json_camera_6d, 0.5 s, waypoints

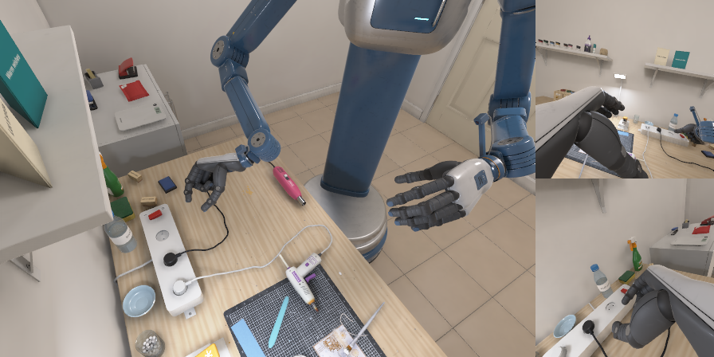R -223 71 904, -41 91 4, -84 -39 38, 26, tips 22 33 176, 22 98 177, 9 62 104, -14 57 93, -30 55 84. L 325 31 708, -80 24 55, 46 -35 82, 136, tips 21 15 175, 30 -148 177, 6 -149 178, -18 -150 173, -40 -147 146. Camera 1628, 0 -68 -73
{"right": {"position": [-0.223, 0.071, 0.904], "rotation": [-0.358, -0.126, -0.925, -0.838, -0.394, 0.378], "gripper": 0.026, "thumb": [0.022, 0.033, 0.176], "index": [0.022, 0.098, 0.177], "middle": [0.009, 0.062, 0.104], "ring": [-0.014, 0.057, 0.093], "little": [-0.030, 0.055, 0.084]}, "left": {"position": [0.325, 0.031, 0.708], "rotation": [-0.389, -0.904, -0.176, 0.457, -0.355, 0.815], "gripper": 0.136, "thumb": [0.021, 0.015, 0.175], "index": [0.030, -0.148, 0.177], "middle": [0.006, -0.149, 0.178], "ring": [-0.018, -0.150, 0.173], "little": [-0.040, -0.147, 0.146]}}

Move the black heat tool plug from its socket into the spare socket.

{"right": {"position": [-0.241, 0.182, 0.874], "rotation": [-0.561, -0.151, -0.814, -0.617, -0.580, 0.532], "gripper": 0.032, "thumb": [0.021, 0.029, 0.176], "index": [0.022, 0.104, 0.178], "middle": [0.009, 0.062, 0.106], "ring": [-0.014, 0.057, 0.094], "little": [-0.030, 0.055, 0.085]}, "left": {"position": [0.326, 0.031, 0.707], "rotation": [-0.386, -0.905, -0.176, 0.457, -0.354, 0.816], "gripper": 0.136, "thumb": [0.021, 0.015, 0.175], "index": [0.030, -0.148, 0.177], "middle": [0.006, -0.149, 0.178], "ring": [-0.018, -0.150, 0.173], "little": [-0.040, -0.147, 0.146]}}
